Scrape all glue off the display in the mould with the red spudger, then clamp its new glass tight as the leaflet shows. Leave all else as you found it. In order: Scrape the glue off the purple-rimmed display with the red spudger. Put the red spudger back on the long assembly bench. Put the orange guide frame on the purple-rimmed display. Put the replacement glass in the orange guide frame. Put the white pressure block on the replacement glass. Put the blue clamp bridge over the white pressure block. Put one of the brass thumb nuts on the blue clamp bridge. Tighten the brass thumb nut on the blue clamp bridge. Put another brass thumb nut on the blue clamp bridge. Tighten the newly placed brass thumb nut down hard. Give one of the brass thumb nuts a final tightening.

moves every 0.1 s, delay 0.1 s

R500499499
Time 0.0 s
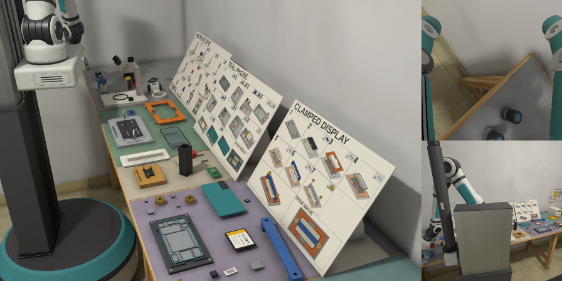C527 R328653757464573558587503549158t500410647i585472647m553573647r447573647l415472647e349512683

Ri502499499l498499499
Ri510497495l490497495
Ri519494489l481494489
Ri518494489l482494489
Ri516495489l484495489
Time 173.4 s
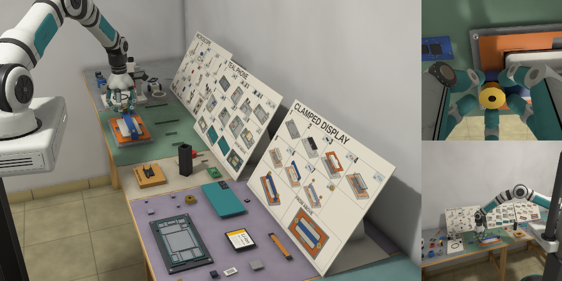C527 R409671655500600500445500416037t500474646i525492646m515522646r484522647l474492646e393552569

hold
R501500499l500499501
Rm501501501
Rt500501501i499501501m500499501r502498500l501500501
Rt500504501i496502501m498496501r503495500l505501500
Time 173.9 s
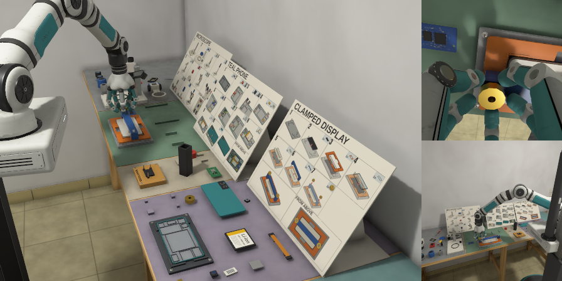C527 R410671655500600500458500409036t500474646i525492646m515521646r484522647l474492647e393552569

Rt500505500i496502500m497496500r503495500l506502500
Rt500506500i494502500m496495500r503495500l506502500
Rt500506500i494502500m496495500r504495500l506502500
Rt500505500i495502500m499499500r501499500l502501500
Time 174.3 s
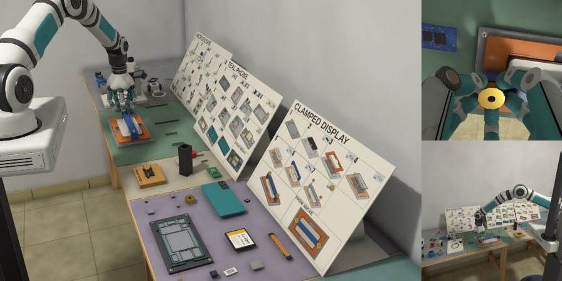C527 R410671655500600500458500409026t500479647i520494647m513517647r487517647l479493648e393552569

Rt500502498i497501498m498497498r502497498l504501498
Rt500513492i482506489m488484488r512483488l519506488
Rt500523485i470509477m480472477r520472476l532510477
Rt500529480i463512469m476467468r524467468l538513468
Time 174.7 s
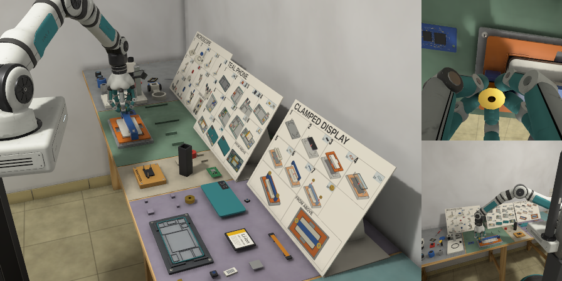C527 R410671655500600500458500409023t500481646i518495646m512516646r488516647l481493647e393552569

R501500498500502501500t500528481i464511470m476469470l537514470
R501500499500512501500l536515470
R501500499500524500500
R501500498500536500500i464510471
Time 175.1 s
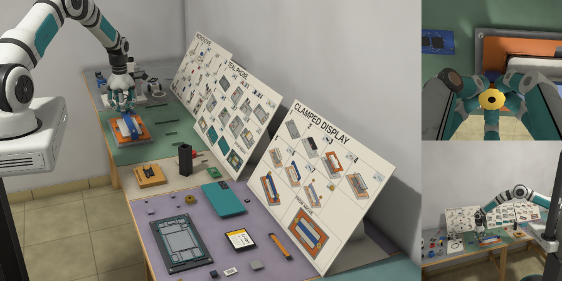C527 R410671655500600500446500416021t500482646i517495646m512515646r489515646l482493646e394552570

R501500498500544500500
R501500499500546500500
R501500499500547500500
R501500499500548500500m474471470
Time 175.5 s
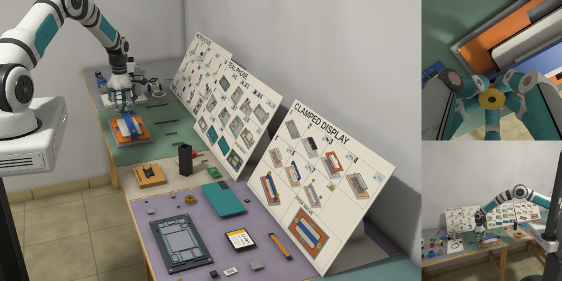C527 R409671655500600500406500467022t500482646i517494646m513514646r491517646l482494646e394552570

R501500498500548500500r518465469l535513471
R501500498500548500500m472473470r514462469l536509471
R500500499500548500500i467515472m470475471r512461470l538504471
R500500500500547500500i471519473m468478471r509460470l540498471
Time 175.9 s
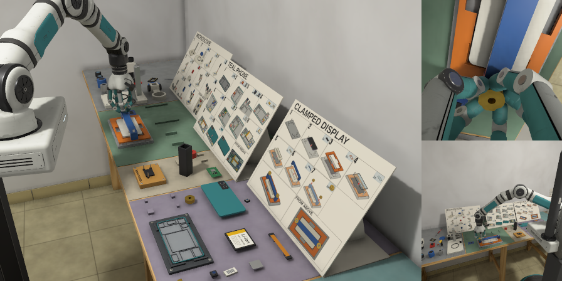C527 R410672655500600500408500539021t500483645i512489645m517510645r499520645l480502645e394552569

R501499500500547500500t501526482i472522473m467479471r506460470l540494471
R501499500500547500500t501526482i472523473r505459470l541494471
R502499500500546500500t501526482i473524473m467479471
R502499500501538501500t501526482r505458470l541496470
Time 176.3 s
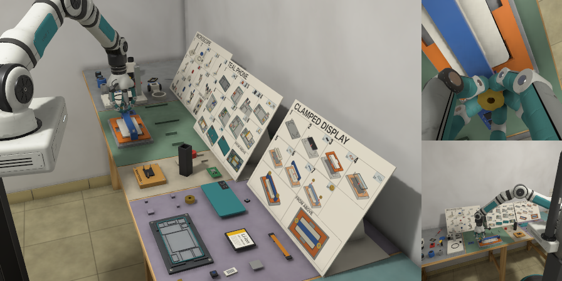C527 R409672655501600500456501590020t500482646i513490645m514511646r497519645l480499646e393552569

R503499500501527501500
R504500500500514500500t501527481i473522473m469480472r509458468l542500468
R504500499500505500500
hold
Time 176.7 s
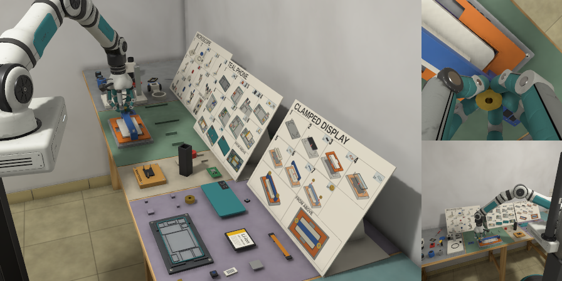C527 R408671655501600500488500599020t500482646i514493645m512512645r493518646l478495647e393552570

Rt501527481i474522474m470480473r508458467l544499467
Rt501520488i477513482m477484482r510466476l535500478
Rt500506497i494505496m493495496r503490496l511500496
Rt500499500i500499500m501500500r500501500l500501500
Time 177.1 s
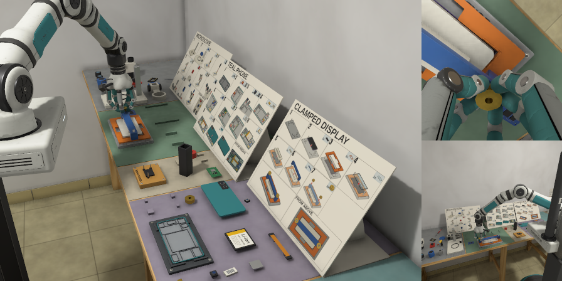C527 R408671655501600500489500599020t500482646i514493645m511512646r492518646l478495647e393551569

R505500499l499500500
Ri500500499m499500499
Rt500500499m498500499r498500500l499499500
Rt500497500i501500499m499502499r497501500l497499500
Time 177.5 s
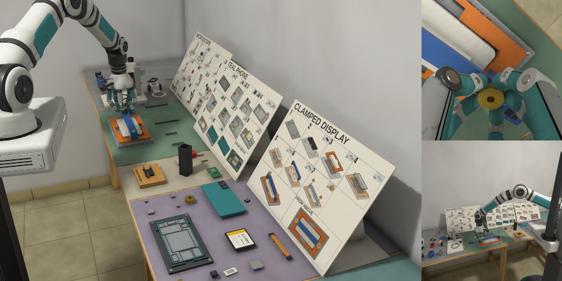C527 R409671655500600500490500599026t500479646i517491646m515514646r493520647l477495647e393552569

Rt500494500i506500500m500506500r493503500l496498500
Rt500493500i508500500m500508499l497498499
Rt500495500i508501500m500508500r495501500l499498499
R501500499500494500500t500499501i505501501m501504501
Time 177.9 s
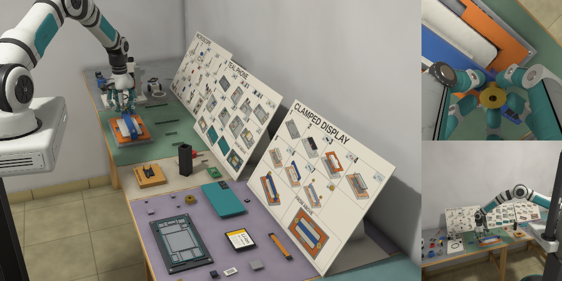C527 R410671655500600500490500599036t500473646i523491646m515520646r486523647l474493647e394552569

R500500499500475500500i501500501m501501501
R500500498500458500500t500501500l500499500
R501500498500451500500m500499500
R501500499500449500500
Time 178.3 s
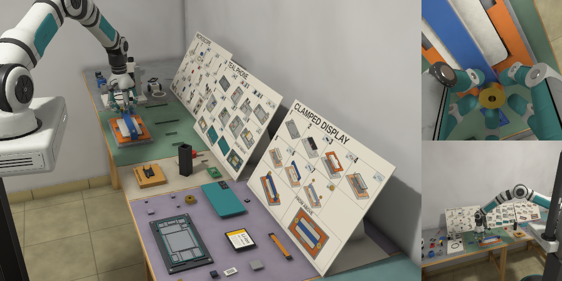C527 R409671655500600500447500585038t500473647i526492647m516522647r485522647l474492646e393552569

R501500499500449500500
R501500499500449500500
R501500499500449501500
R501500499500454501500
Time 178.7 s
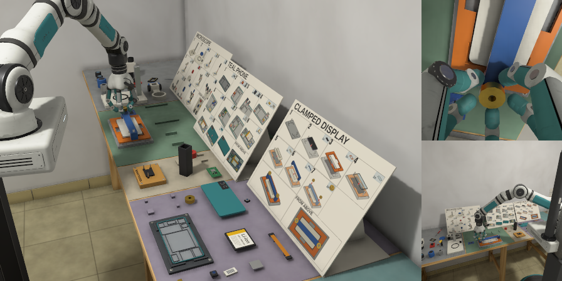C527 R409671655500600500403500522038t500473646i525492647m516522647r485522647l475492646e393552569

R501501498500473500500
hold
R501500499
hold
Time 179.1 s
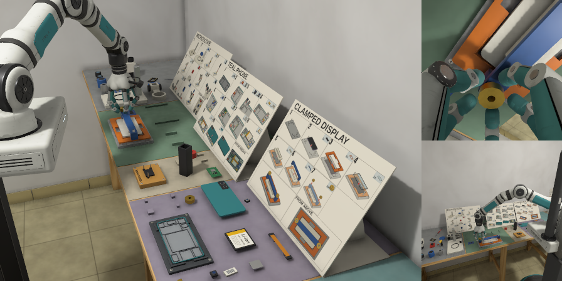C527 R409671655500600500401500489038t500473646i525492647m516522647r485522647l475492646e394552569

Rt500501500i498501500m499498500r501498500l502500500
Rt500504500i495502500m497496500r503495500l505501500
Rm497496500
Rt500504500i495502500m497496500r503495500l505502500
Rt500504500i495502500m497496500r503495500l505502500
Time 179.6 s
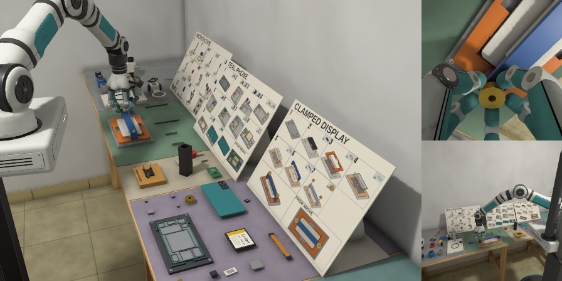C527 R409671655500600500401500489030t500477646i521493647m514519647r487518647l478493647e394552569

Rt500504500i495502500m497496500r500499499l505502500
Rt500499500i500500499m500499500l503501500
Rt500511494i483505490m490486490r511484489l516505490
Rt500521487i470510479m482475479r520473479l529509479
Rt500527482i463512469m477468469r524467469l537512469
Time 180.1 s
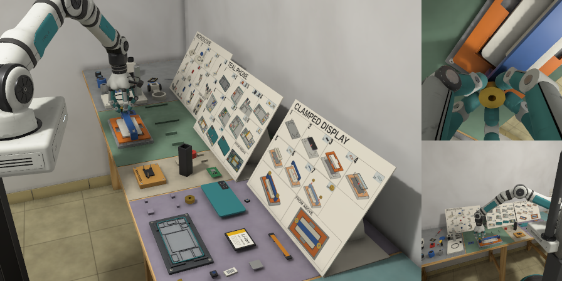C527 R409671655500600500401500489025t500479646i519494647m512517647r488517646l482494647e394552569

R501500498501502500500m478469471r522468471l535512470
R501499499501510500500i464513470m479470471
R501499499500519500500i465513471m479470472
R502499499500522500500i466514471r520467471l536511470
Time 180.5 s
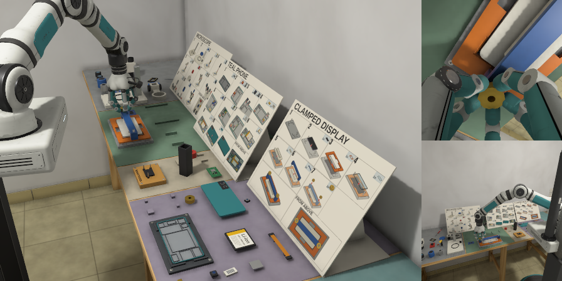C527 R409671655500600501400500496022t500481645i517493646m511515646r490516646l482495646e393551569

R502499499500522500500
R501499499500523500500i466516471r518466471l536509470
R501499499500521500500
R501499499500512500500
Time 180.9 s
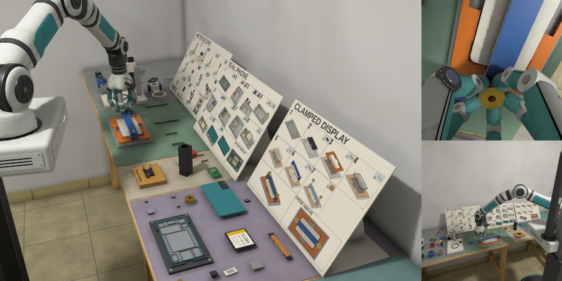C527 R409671655500600500405500530021t500481645i517492646m512514646r491517646l482495646e393552569

hold
hold
Ri466517471m477472471r517466472l536508470
hold
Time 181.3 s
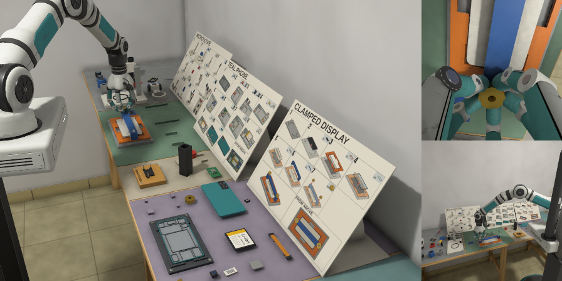C527 R409671655500600500408500540021t500481645i517492646m512514646r491516646l482495646e393552569

R502498498
hold
hold
R501498499500511500500
